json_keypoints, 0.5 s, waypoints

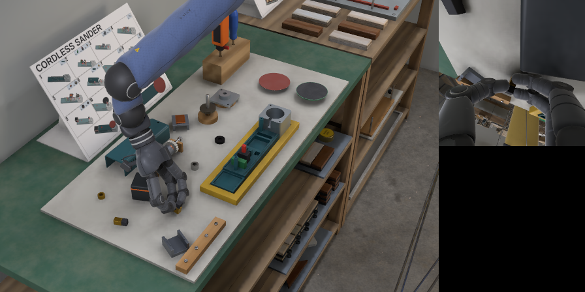R 771 64 28, -46 28 -84, -11 -96 -26, 5, tips 0 -16 159, 15 9 159, -15 13 160. Base. Camera 438 1167 1158, 15 -76 -63, -98 -19 0
{"arm": {"points": [826.6, 30.5, 128.8, 772.2, 76.2, 31.3, 769.5, 52.4, 24.8], "thumb": [0.0, -16.2, 158.9], "index": [15.2, 9.0, 159.3], "middle": [-15.2, 13.4, 160.0]}, "base": [0.0, 0.0, 0.000]}

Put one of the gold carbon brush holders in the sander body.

{"arm": {"points": [829.8, 28.0, 127.0, 775.3, 71.4, 28.7, 773.1, 52.2, 23.5], "thumb": [0.0, -13.8, 157.7], "index": [15.2, 9.1, 159.0], "middle": [-15.2, 9.4, 158.1]}}
